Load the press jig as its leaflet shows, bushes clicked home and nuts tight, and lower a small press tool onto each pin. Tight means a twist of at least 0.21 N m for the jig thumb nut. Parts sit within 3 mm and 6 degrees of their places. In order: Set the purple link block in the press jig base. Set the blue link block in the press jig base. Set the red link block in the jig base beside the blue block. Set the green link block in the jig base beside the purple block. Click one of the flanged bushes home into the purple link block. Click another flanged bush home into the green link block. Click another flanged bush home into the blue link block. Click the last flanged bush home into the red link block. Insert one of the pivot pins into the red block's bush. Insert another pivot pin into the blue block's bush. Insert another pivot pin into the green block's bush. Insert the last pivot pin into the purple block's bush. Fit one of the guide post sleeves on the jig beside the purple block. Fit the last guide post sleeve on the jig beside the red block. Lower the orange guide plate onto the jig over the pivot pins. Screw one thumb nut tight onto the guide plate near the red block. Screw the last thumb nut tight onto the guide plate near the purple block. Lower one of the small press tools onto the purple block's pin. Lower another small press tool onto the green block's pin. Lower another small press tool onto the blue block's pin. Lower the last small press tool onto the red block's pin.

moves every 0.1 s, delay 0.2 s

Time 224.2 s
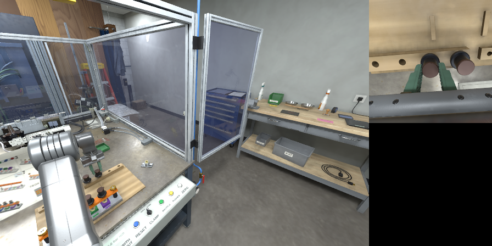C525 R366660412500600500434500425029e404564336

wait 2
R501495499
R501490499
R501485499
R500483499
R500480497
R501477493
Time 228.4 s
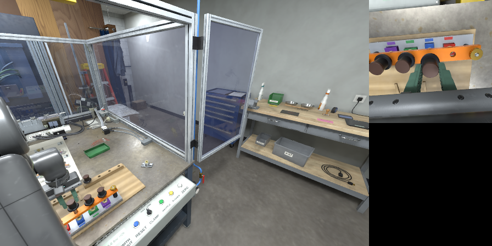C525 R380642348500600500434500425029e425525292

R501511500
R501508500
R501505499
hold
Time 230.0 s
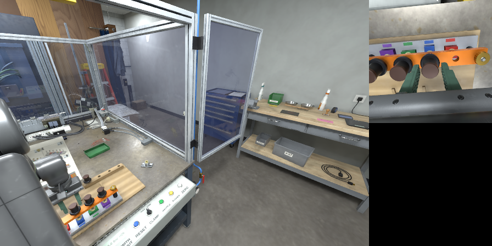C525 R380648348500600500434500425039e422526294

R493485517
R487489530
R482494540
R480498545500500500507
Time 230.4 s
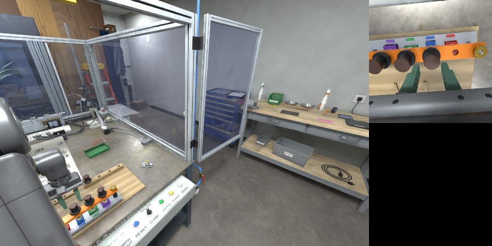C525 R378642353500600500434500425039e422527297

R480501545
R481502545
R480504545
R480506545
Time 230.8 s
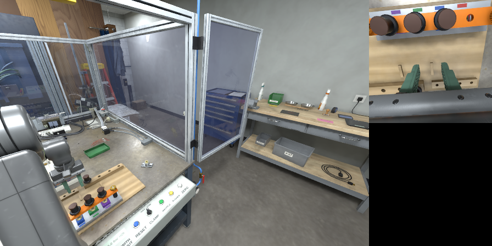C525 R369642372500600499434500425046e413536309

R480509544
R482512541
R484517535
R489518525
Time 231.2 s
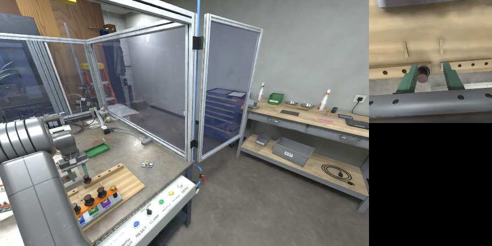C525 R361645391500600499434500425046e405550322

R494515513
R498509505
hold
hold
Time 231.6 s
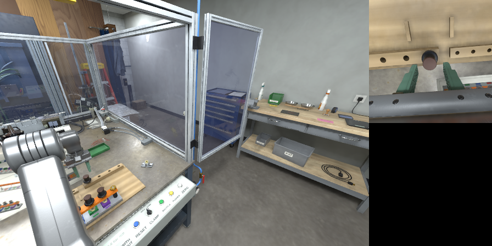C525 R356652400500600499434500425046e401558328

hold
hold
R500503499
R501507499
R501511499
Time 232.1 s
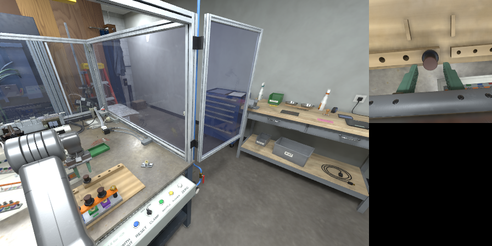C525 R356653401500600500434500425046e401558328

R501512499
R501512499
R500509499
R500505499
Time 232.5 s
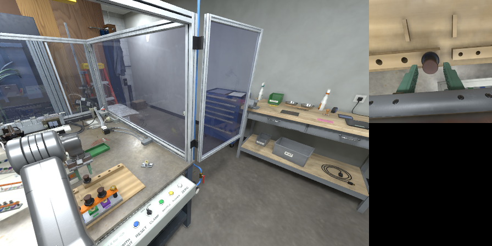C525 R356658401500600500434500425046e400560329

hold
hold
R501498499500500500473
hold
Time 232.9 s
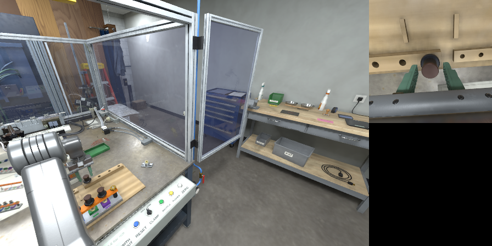C525 R356660401500600500434500425046e400561329

hold
hold
hold
hold
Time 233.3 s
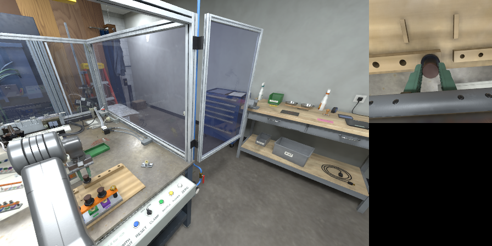C525 R356660401500600500434500425029e400560329

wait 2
R500495499
R500490499
R500485499
R501484499
R501481497
R502477494
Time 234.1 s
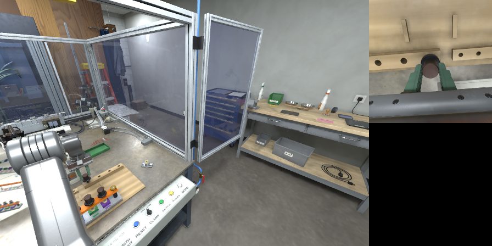C525 R356656401500600500434500425029e401558328

R504473482
R508472470
R510474459
R512479453
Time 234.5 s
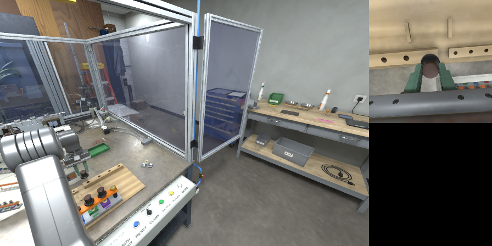C525 R358646395500600500434500425029e405550321

R512485450
R512489449
R512492448
R513493448
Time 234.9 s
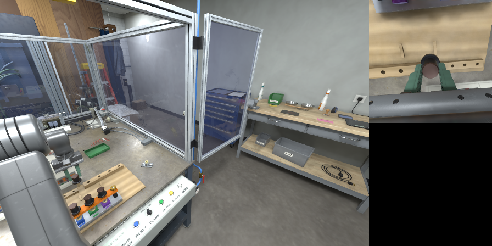C525 R362638376500600500434500425029e412536307

R513495449
R513497449
R512500452
R511501457
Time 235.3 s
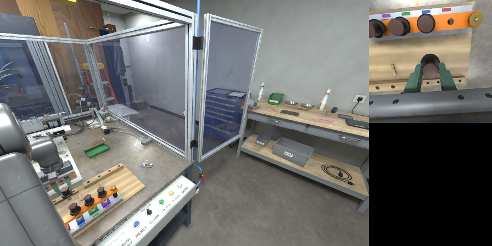C525 R367636354500600500434500425029e420527294

R508503469
R505503481
R502502491
R501500497
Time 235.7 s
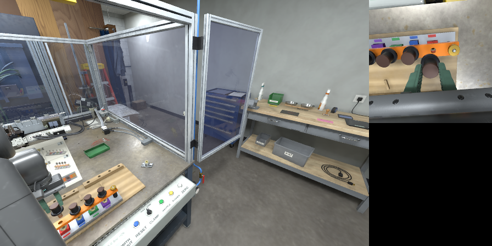C525 R371637339500600500434500425029e425523287

hold
hold
R500503500
R500507500
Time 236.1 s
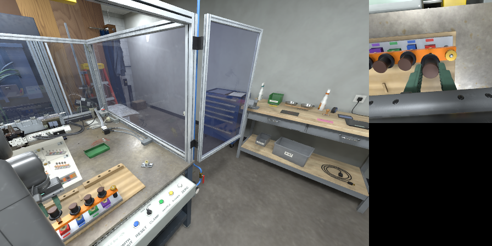C525 R372638337500600500434500425029e425523286

R500508499
R500506499
R501506499
R501508500
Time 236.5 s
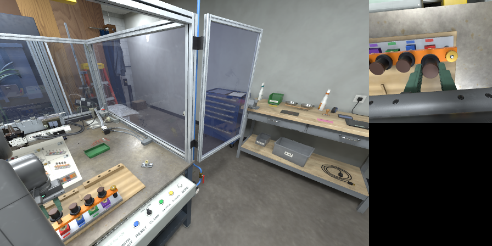C525 R371641337500600500434500425029e423524287

R501510500
R501512499
R501510499
R501507500
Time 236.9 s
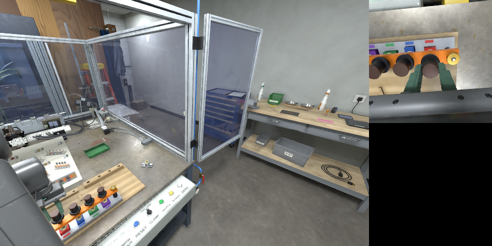C525 R371646337500600500434500425029e421526289

hold
hold
R501501499501500500514
R501501499501500500510
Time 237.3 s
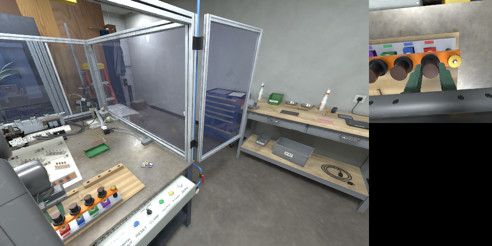C525 R371647338500600500434500425029e420526289

hold
R501501500
R501499500
R501493500
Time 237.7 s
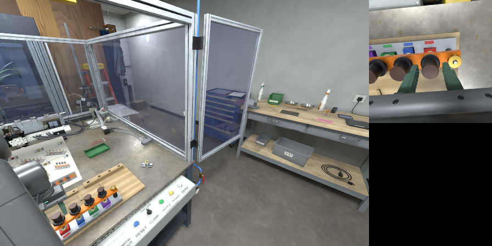C525 R371648337500600500434500425039e420526289

R501485499
R502472498
R505461495
R511454490
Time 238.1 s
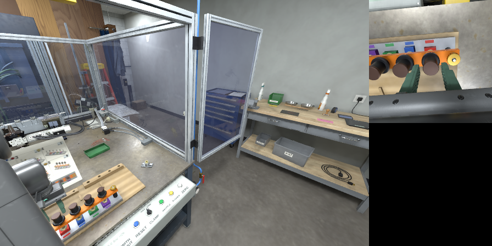C525 R372642337500600500434500425039e423524287

R517454485500500500540
R521458483499500500540
R521465482499500500540
R516475486500500499540
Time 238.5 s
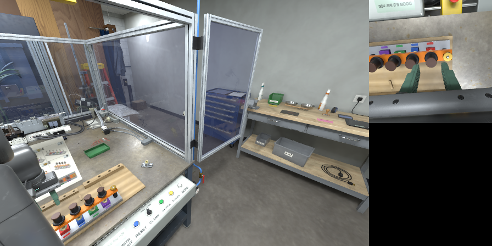C525 R378623332500600500434500425054e438518278

R511485490500500499535
R505493495
hold
hold
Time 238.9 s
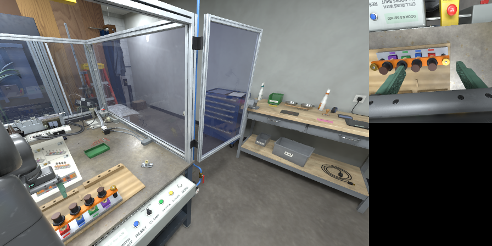C525 R383615328500600500434500425110e446517273

hold
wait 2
R493499500500502500460
R485499501500505500460
R476502501500515500460
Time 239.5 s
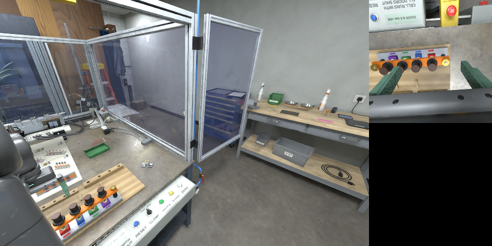C525 R382615327500600500433500425110e445517273

R471506500500526501500
R471515500500533501460
R475526500500535500465
R482539500500532500500
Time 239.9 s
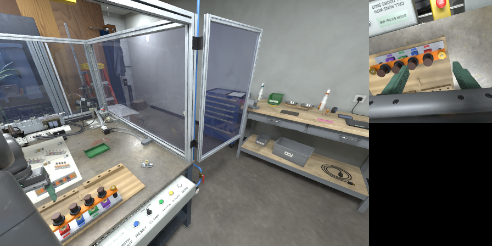C525 R372617328500600500415500447060e436519277

R487548500500526501500
R493550500500517501500
R496546500500510501500
R499534500
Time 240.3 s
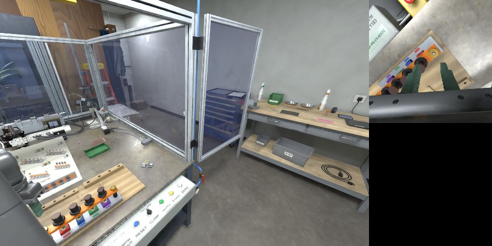C525 R364634328500600500401500487036e423523282

R500522500
R501510500501501500500
hold
hold
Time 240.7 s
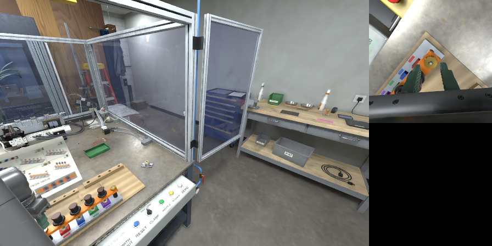C525 R363648328500600500400500493036e416527285

hold
R501503500
R501507499
R501510499
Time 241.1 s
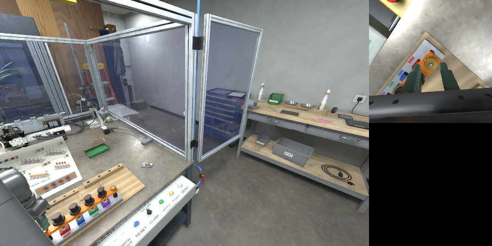C525 R363648328500600500400500494036e416527285

R501511500
R501510500
R501508500
R501504499
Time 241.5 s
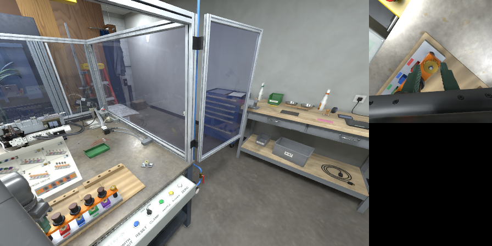C525 R363653328500600500400500494036e413528287

hold
hold
R500500500500500500482
hold
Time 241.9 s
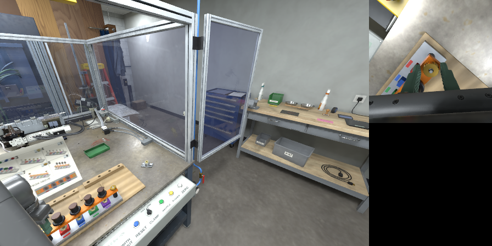C525 R363654328500600500400500494036e413529287

hold
hold
hold
hold
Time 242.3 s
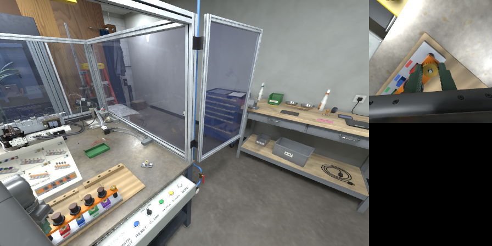C525 R363655328500600500400500494027e412529287

R501499500500502501500
R501499500500516501500
R501499499500529500500
R501499499500523500500
R501499500500510500500
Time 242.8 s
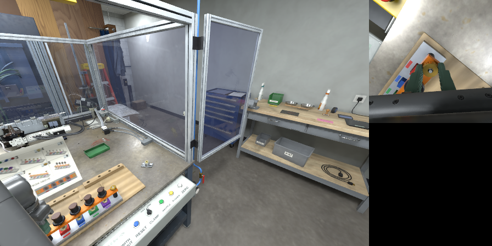C525 R363654328500600500400500508028e412529287

hold
hold
R501499500500511500500
R501499500500521500500
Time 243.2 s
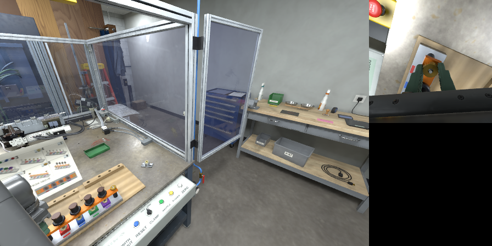C525 R363654328500600500403500523027e412529287

R501499500500517500500
hold
hold
R501499499500501501515
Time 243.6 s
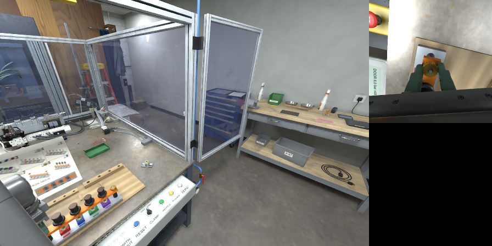C525 R363654328500600500409500541027e412529287

R501499499500501501509
hold
hold
hold
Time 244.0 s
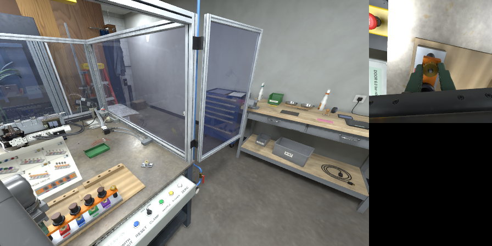C525 R363654328500600500409500541027e413529287

hold
R501499500
R501494500
R501487500
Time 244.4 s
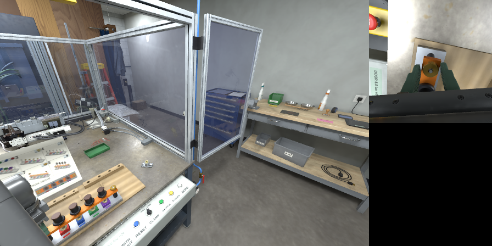C525 R363654328499600500409499542036e413529287

R501476500
R502466499
R504458497
R507454494
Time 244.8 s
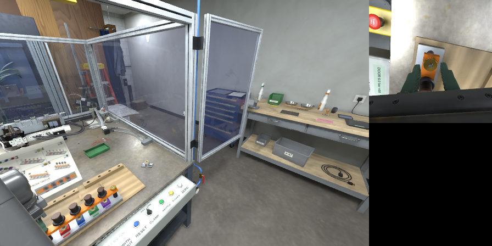C525 R363645328499600500409499542036e418525284

R513455489
R517459485500500499540
R520465483500500499540
R519471483500500500540
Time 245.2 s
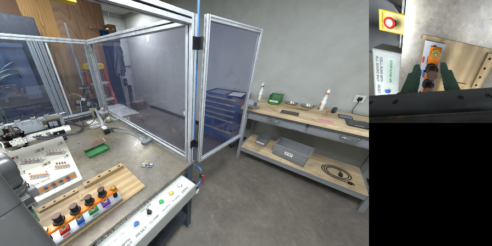C525 R368626324500600500409499542036e432520277

R515480487500500500540
R510488491500500500540
R505495496499500499534
hold
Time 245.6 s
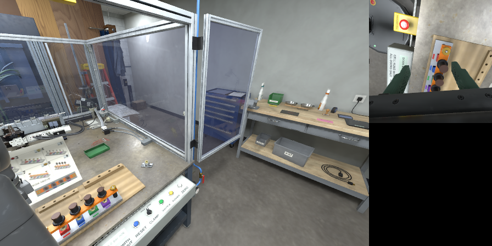C525 R374617318499600501409499542093e443517272

R500500500500500500500
hold
hold
hold
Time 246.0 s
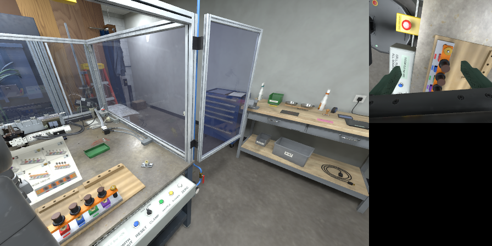C525 R374617318500600500409500542110e444517272

hold
hold
hold
hold
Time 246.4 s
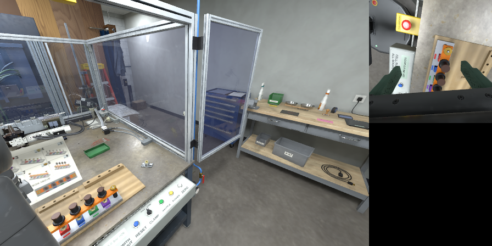C525 R374617318500600500409500542110e443517272

hold
hold
hold
hold
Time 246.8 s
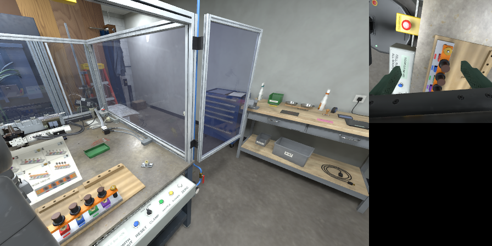C525 R374617318500600500409500542110e443517272

done
